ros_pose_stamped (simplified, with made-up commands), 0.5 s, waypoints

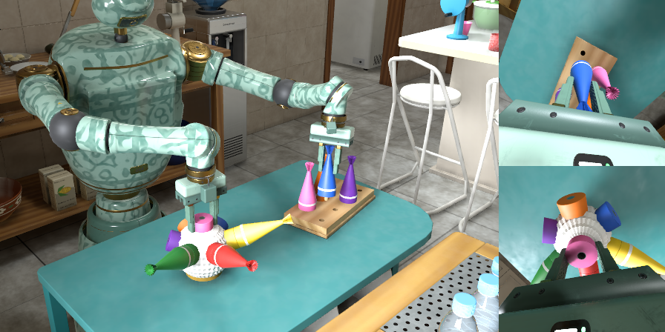R 605 -51 138, 0 0 -100, 5 100 0, 50. L 607 360 168, 8 -12 -99, -88 -47 -1, 31. Base. Camera 1556 -628 803, -72 54 -42, 60 80 0
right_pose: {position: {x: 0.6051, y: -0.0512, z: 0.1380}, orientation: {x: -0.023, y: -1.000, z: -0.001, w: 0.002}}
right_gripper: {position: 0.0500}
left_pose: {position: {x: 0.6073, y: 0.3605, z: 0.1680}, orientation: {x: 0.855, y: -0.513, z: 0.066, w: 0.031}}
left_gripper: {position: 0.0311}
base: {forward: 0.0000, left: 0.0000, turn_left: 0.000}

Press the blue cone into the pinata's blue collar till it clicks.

right_pose: {position: {x: 0.6052, y: -0.0512, z: 0.1391}, orientation: {x: -0.023, y: -1.000, z: -0.001, w: 0.003}}
right_gripper: {position: 0.0440}
left_pose: {position: {x: 0.5917, y: 0.2940, z: 0.1845}, orientation: {x: 0.828, y: -0.498, z: 0.224, w: 0.129}}
left_gripper: {position: 0.0280}
